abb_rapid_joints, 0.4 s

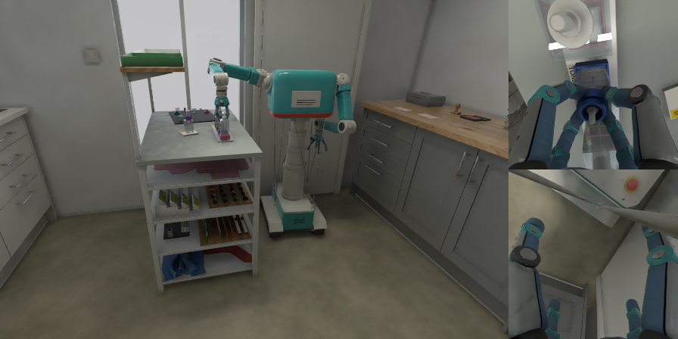R joints -34 7 -26 122 -6 -87 28, 130 -214 579, -1 0 -100, 98 -21 -1, 126, tips 0 -73 123, 72 0 123, 0 72 123, -72 0 123. L joints 107 118 82 93 76 81 -57, -315 544 952, 0 0 -100, -69 72 0, 26, tips 0 19 122, 21 0 122, 0 -20 122, -19 0 122. Torso joints 390. Base. Camera -1876 575 1356, 90 -13 -42, -13 -99 2
T_ROB_R: MoveAbsJ [-33.7,7.1,-25.8,121.7,-6.2,-86.7,28.3], vmax, fine, tool0;
T_ROB_R: g_MoveTo 126.1;
T_ROB_R: Set_thumb [0.0,-72.6,123.2];
T_ROB_R: Set_index [72.4,0.0,123.3];
T_ROB_R: Set_middle [0.0,72.4,123.3];
T_ROB_R: Set_ring [-72.4,0.0,123.3];
T_ROB_L: MoveAbsJ [106.8,117.5,81.5,93.3,75.9,80.9,-56.7], vmax, fine, tool0;
T_ROB_L: g_MoveTo 26.0;
T_ROB_L: Set_thumb [0.0,19.4,122.1];
T_ROB_L: Set_index [20.6,0.0,122.1];
T_ROB_L: Set_middle [0.0,-20.0,122.1];
T_ROB_L: Set_ring [-19.0,0.0,122.3];
Set_torso [389.5];
Set_base [0.0,0.0,0.0];

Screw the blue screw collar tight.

T_ROB_L: MoveAbsJ [106.1,117.5,82.3,93.2,75.7,80.8,-101.8], vmax, fine, tool0;
T_ROB_L: g_MoveTo 11.5;
T_ROB_L: Set_thumb [0.0,4.2,114.0];
T_ROB_L: Set_index [-0.8,0.0,110.7];
T_ROB_L: Set_middle [0.0,3.4,109.2];
T_ROB_L: Set_ring [4.0,0.0,109.4];
